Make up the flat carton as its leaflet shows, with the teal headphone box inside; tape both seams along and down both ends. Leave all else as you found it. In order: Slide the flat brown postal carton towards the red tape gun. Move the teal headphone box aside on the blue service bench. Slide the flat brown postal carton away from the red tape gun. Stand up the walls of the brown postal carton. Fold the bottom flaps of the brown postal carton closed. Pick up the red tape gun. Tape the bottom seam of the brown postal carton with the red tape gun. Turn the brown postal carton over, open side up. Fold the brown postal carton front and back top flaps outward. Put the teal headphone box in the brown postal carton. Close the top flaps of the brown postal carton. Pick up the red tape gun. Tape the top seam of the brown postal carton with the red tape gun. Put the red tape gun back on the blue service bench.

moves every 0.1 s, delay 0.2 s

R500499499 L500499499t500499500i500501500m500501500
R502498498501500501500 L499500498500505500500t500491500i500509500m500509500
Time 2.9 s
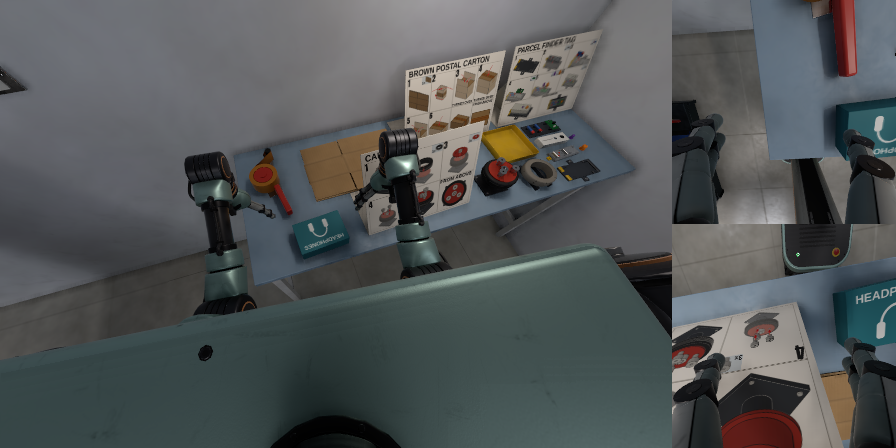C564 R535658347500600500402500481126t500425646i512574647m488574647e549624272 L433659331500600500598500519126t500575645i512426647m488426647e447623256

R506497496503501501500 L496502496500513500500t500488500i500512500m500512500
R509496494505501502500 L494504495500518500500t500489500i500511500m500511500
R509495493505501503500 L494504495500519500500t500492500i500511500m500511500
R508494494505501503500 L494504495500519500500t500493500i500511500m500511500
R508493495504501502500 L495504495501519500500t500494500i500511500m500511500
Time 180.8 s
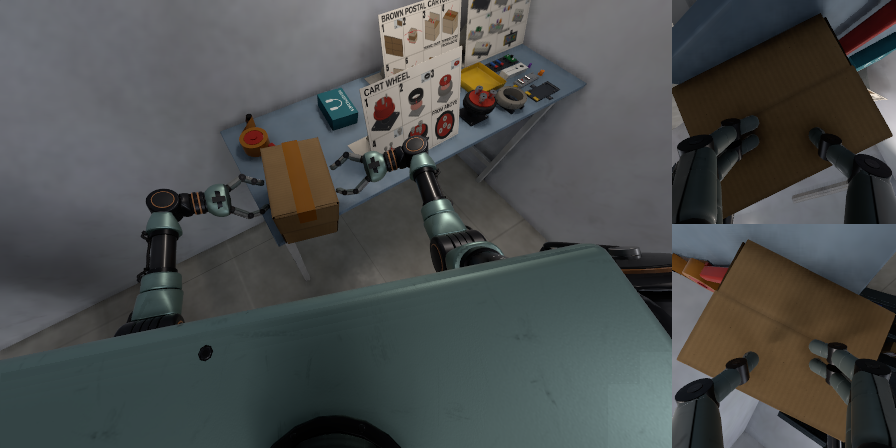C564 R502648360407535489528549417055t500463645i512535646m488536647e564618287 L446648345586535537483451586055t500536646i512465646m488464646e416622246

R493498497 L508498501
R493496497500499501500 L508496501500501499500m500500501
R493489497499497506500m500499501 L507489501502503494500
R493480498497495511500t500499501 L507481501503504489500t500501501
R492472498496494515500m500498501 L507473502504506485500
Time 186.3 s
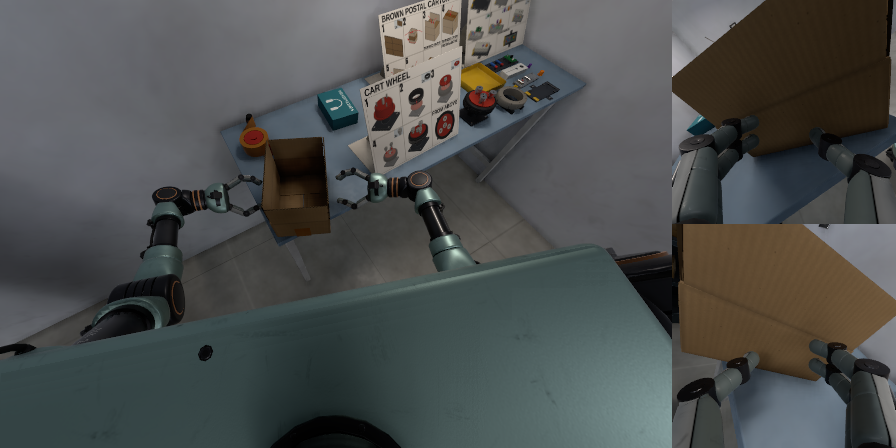C564 R505657357406529517500449586054t500464646i512535647m488535647e570625269 L439657352591529531512551415055t500537646i512465647m488465647e414614264

R503457486499500494500t500483500i500516500m500516500 L493460493496498503500t500516500i500483500m500483500
R503448481499500493500t500477500i500523500m500524500 L493450492495498504500t500523500i500476500m500476500
R502447481498500493500t500474499i500522500m500523500 L494449493495498505500t500526499i500474499m500475500
R501447485498499492500t500479500i500524500m500524500 L497449498494498505500t500522500i500476499m500476500
R498449489497499491500 L501451503492498506500t500513500
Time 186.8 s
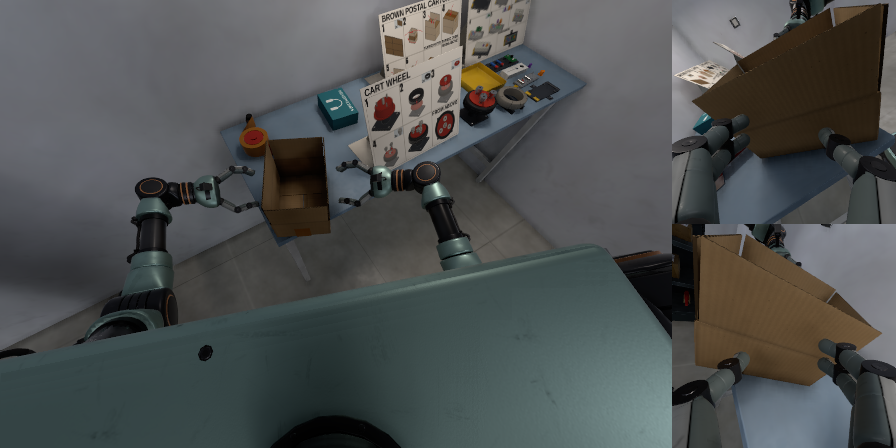C564 R506643352408536517496450587084t500449646i512549647m488550647e575625264 L437644350589534531512548413084t500551646i512450648m488450647e410616257

R491450495496500489500t500494500i500510499m500509499 L510454511490498507500t500506500
R484455500494501487500t500495499 L519458514489499509500t500504499
R474469508492501486500t500497499 L524461508488501510500t500502499
R467483513489502487500 L525466500487503510500
R467495511486502490500 L526487496488505509500
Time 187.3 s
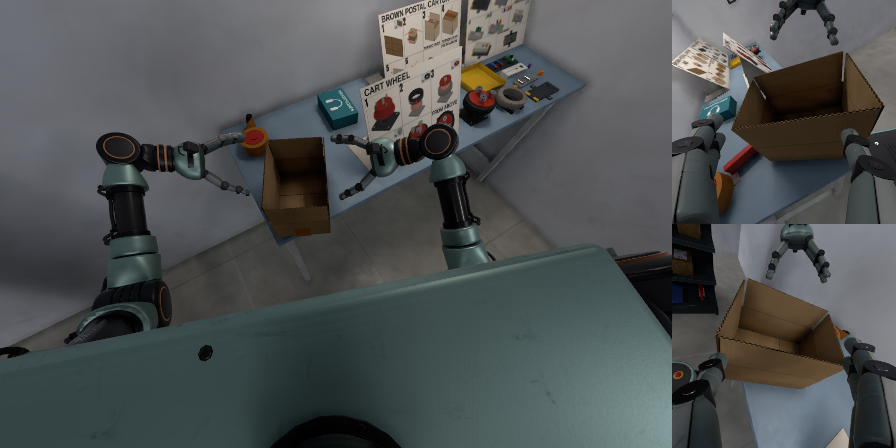C564 R503618348417553514488458590126t500427646i512574647m488574647e570624272 L440620353582550528510535407126t500574646i512426646m488426647e410613263

R472505509484502493500 L528508498490506508500
R480521512483502496500 L529527503493506506500
R487532515484502498500 L526535507495505505500
R491539511489501500500 L519540505497503503500
R495538504 L509538502
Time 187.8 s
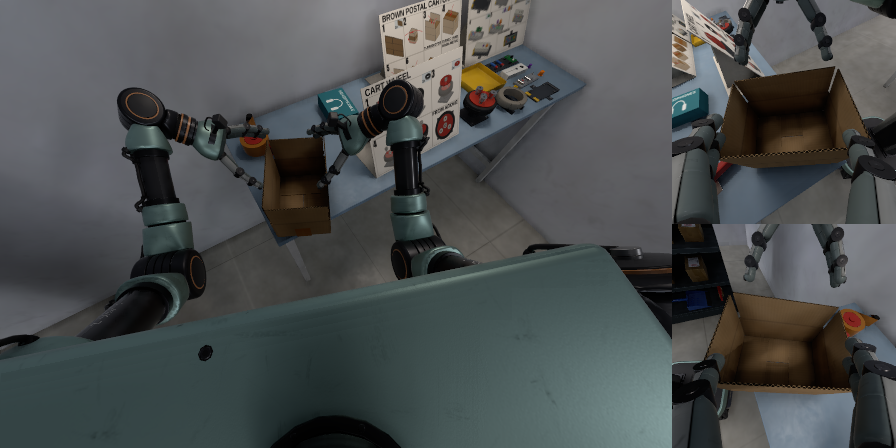C564 R489618354427568500486484598126t500425645i512574647m488574647e544618286 L454618353575566510498517402126t500575645i512426647m488426647e425610275

R507525499 L492525498
R519509499 L479509496
R527503500 L472503496
R529503502 L471503496t500501500
R529505502 L471504497
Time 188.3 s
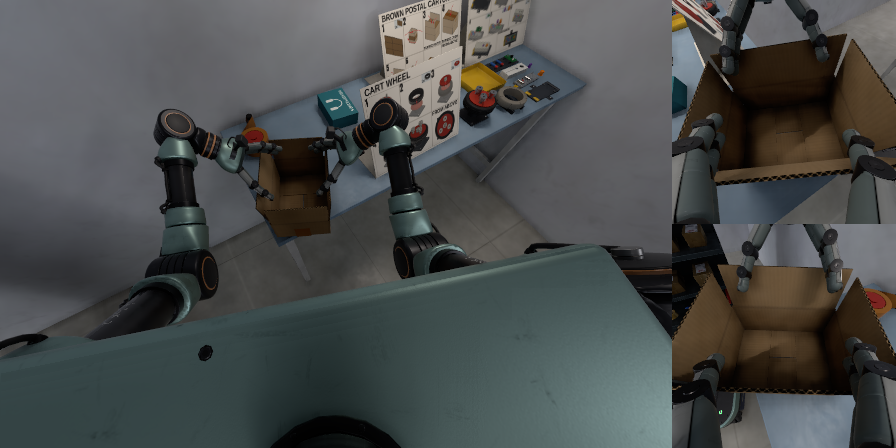C564 R489633357427568494487494599126t500425645i512574647m488574647e546618286 L455633355573568506495514401126t500574646i512426647m488426647e427611275

R528507502 L472506497t500502499
R527512501 L473511496t500502499
R525516501t500499500 L475515496t500503499
R522520500 L478519497
R518521501m500499500 L481520497
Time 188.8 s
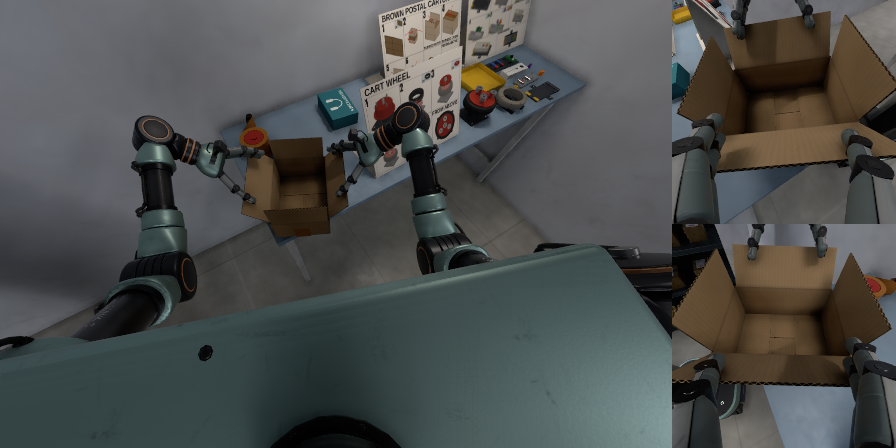C564 R503637359427568495488494599126t500426646i512574647m488574647e559619286 L441637354573568507496514401126t500573646i512426647m488426647e418610273

R512515500 L488514498t500504498
R505504500501499499500t500498499 L496504499
R495489498 L506489500
R486477498 L515477500t500502499
R475472497 L526471501
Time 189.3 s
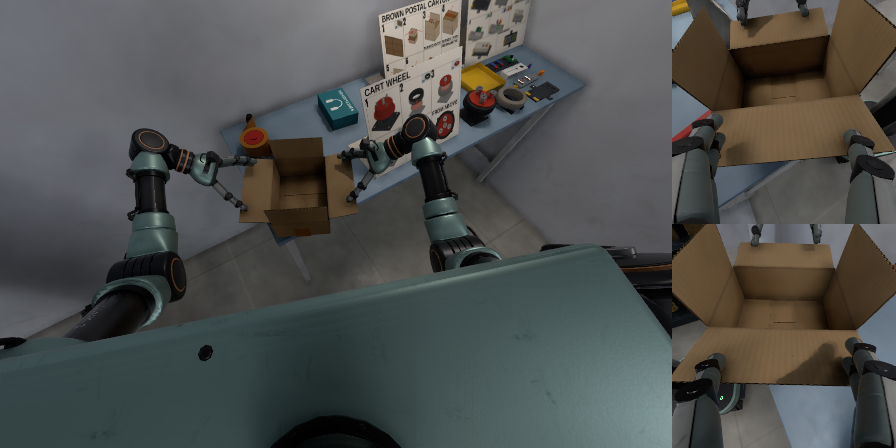C564 R509644359426568495488495599126t500425646i512574647m488573647e565619285 L434644353573568506496514401126t500576645i512426647m488426647e415609273

R470474496m500501500 L531474501
R478482497 L523483501t500499501
L508493499t500498501
Rt500501500
Lt500498501
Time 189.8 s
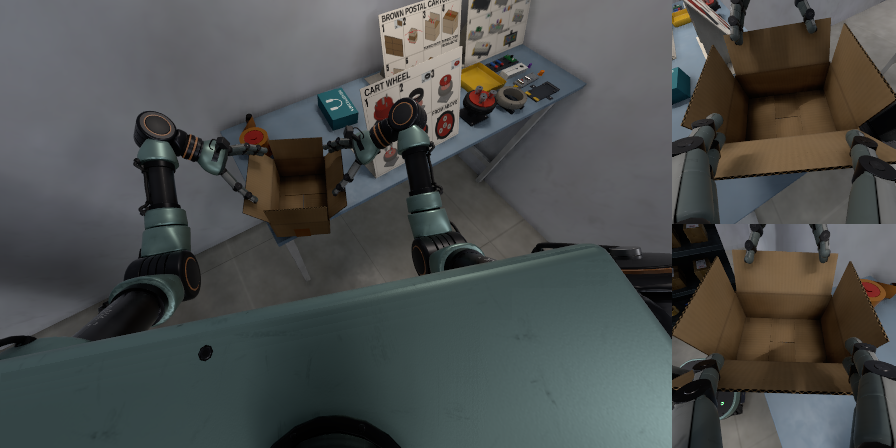C564 R498633358427568495487494599126t500424645i512574647m488574647e555619287 L445633354573568507495514401126t500578644i512426647m488426647e421610274

R500497499 L501496499
R500485499 L500484499
R500473498 L499472500500499500500
R500477495500500501500 L495469505499493499500
R499490491499499502500 L491474510497486497500
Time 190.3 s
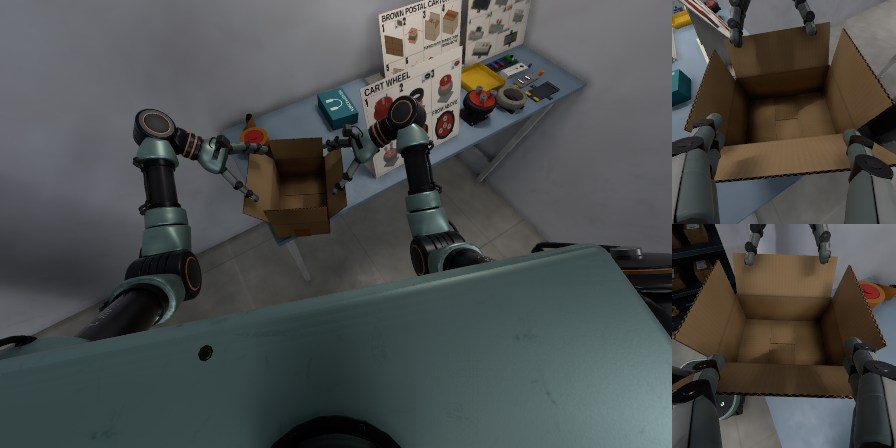C564 R498631358427568494487494599126t500425645i512574647m488574647e554618288 L446631354573568506495515401126t500575646i512426647m488426647e421610274

R499497488498499503500 L489477513497482496500
R499497489498499504500 L489479513497482496500
R500496490498499504500 L490481511496482496500
R501496490499499503500 L491482510496482496500
R502497490499499503500 L493485508496482497500
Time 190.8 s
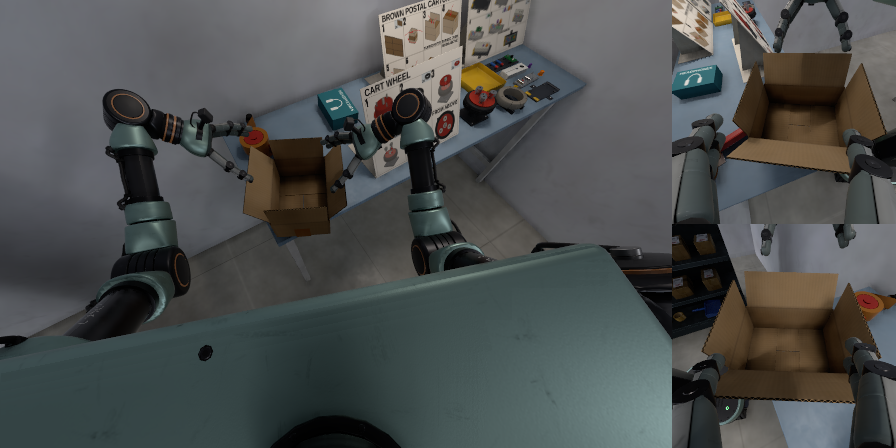C564 R497625354424565493486495599126t500425645i512574647m488574647e555619287 L441617360573565521519510402126t500575646i512426647m488426647e416608275

R503496491498499504500 L493486507495482497500
R504495493498499504500 L495489506495482496500
R505495493498499503500 L495491505495482496500
R505494494499499503500 L496494504494482497500
R506494495499499503500 L497495503494482498500
